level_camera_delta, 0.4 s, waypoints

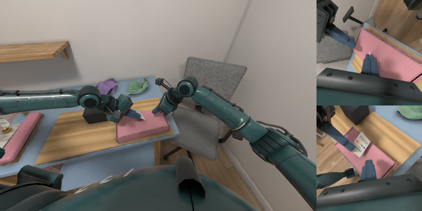R -16 388 355, -57 80 17, 31 2 95, 0. L -97 392 329, 62 75 24, -64 66 -39, 0. Base. Camera 513, 0 70 71, 100 0 0

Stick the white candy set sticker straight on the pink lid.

R473504505504487500501 L516506488516518493499 B500500500
